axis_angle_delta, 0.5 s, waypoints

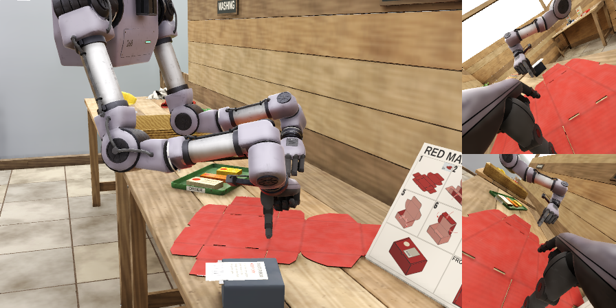R 485 -192 93, 2 24 -97, 8 97 24, 72, tips 15 -12 123, 26 105 125, 5 43 74, -11 40 66, -27 38 60. L 466 96 93, 2 -24 -97, -8 97 -24, 72, tips 15 12 123, 26 -105 125, 5 -43 75, -11 -40 66, -27 -38 60. Base. Camera 653 -1371 523, -22 95 -23, 97 23 1

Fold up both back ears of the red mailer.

right position: -0.1 0.0 -3.1; thumb: 0.0 0.0 0.0; index: 0.0 -0.1 0.0; middle: 0.0 0.0 0.0; ring: 0.0 0.0 0.0; little: 0.0 0.0 0.1
left position: -0.1 -0.1 -3.1; rotation: 0.09 0.99 -0.06 0.1; gripper: 7.1; thumb: 0.0 0.0 0.0; index: 0.0 0.1 0.0; middle: 0.0 0.1 0.1; ring: 0.0 0.0 0.0; little: 0.0 0.0 0.1
base: 0.0 0.0 0.0
